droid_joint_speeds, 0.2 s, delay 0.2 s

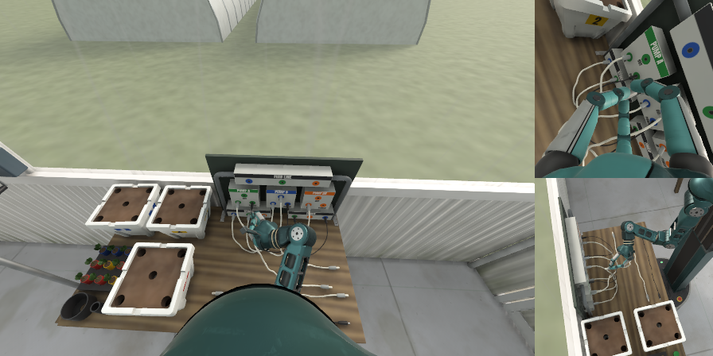R joints 27 1 115 62 -113 28, 474 9 1037, 76 37 -53, 56 -80 23, 15, tips 0 2 151, 17 10 152, -21 12 155. Torso joints 801. Base. Camera 108 -8 1694, 67 -7 -74, -10 -100 0

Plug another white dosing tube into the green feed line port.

[0.23, 0.39, 0.01, 0.18, 0.07, 0.70, 0.93, 0.000, 0.000, 0.000, 0.000, 0.000, 0.000, 0.000, 0.000, 0.000, 0.000, 0.000, 0.000, 0.00]
